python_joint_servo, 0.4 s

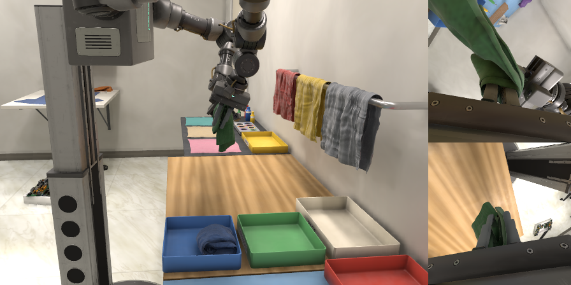R joints 98 11 -125 110 -43 17 -83, 368 -59 283, -36 18 -91, -93 -3 36, 15. L joints 78 22 -146 110 41 8 -173, 375 -27 306, -5 -98 -18, 60 -17 78, 8. Torso joints 942. Base. Camera 362 -1164 537, -1 96 -28, 100 1 1
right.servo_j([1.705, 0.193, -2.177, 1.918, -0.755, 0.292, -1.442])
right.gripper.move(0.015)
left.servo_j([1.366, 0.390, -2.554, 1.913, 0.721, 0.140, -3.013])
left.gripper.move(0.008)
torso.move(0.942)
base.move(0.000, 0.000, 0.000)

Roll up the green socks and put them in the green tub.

right.servo_j([1.705, 0.203, -2.182, 1.923, -0.755, 0.293, -1.452])
right.gripper.move(0.008)
left.servo_j([1.366, 0.388, -2.552, 1.912, 0.722, 0.139, -3.015])
left.gripper.move(0.009)
